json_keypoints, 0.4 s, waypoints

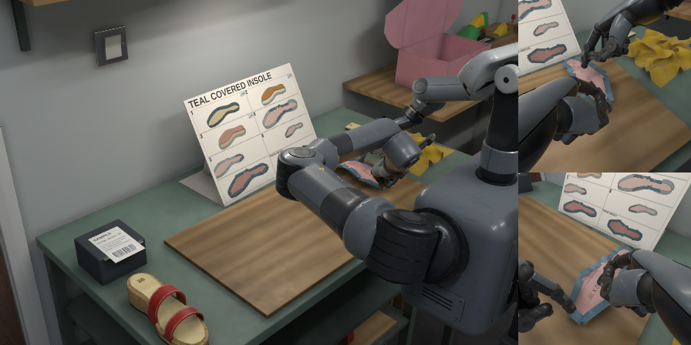R 508 -376 75, -25 42 -87, 94 33 -12, 0, tips 35 77 94, 29 107 122, 6 40 64, -13 38 59. L 414 -316 58, -18 -44 -88, -98 19 11, 0, tips 35 -78 94, 29 -108 122, 6 -40 65, -13 -38 59. Base. Camera -291 918 887, 61 -61 -50, -70 -71 1
{"right": {"points": [538.0, -426.4, 180.1, 498.3, -379.5, 76.5, 517.0, -373.0, 74.2], "thumb": [35.2, 77.2, 94.2], "index": [29.2, 107.0, 122.3], "middle": [5.6, 39.9, 64.3], "ring": [-13.0, 37.8, 59.4]}, "left": {"points": [435.6, -263.0, 163.6, 404.2, -314.5, 59.3, 423.7, -318.2, 57.2], "thumb": [35.0, -77.5, 94.5], "index": [29.3, -107.7, 121.9], "middle": [5.6, -40.1, 64.6], "ring": [-13.0, -37.7, 59.4]}, "base": [0.0, 0.0, 0.000]}

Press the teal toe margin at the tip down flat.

{"right": {"points": [513.8, -469.1, 239.5, 473.5, -422.6, 136.0, 492.3, -416.1, 133.6], "thumb": [34.8, 77.5, 94.0], "index": [29.2, 109.4, 120.8], "middle": [5.6, 39.9, 64.2], "ring": [-12.8, 37.8, 59.3]}, "left": {"points": [405.4, -218.1, 222.2, 373.8, -269.4, 117.9, 393.3, -273.2, 115.8], "thumb": [34.9, -77.6, 94.4], "index": [29.3, -109.5, 120.7], "middle": [5.6, -39.4, 64.9], "ring": [-12.8, -37.8, 59.3]}}
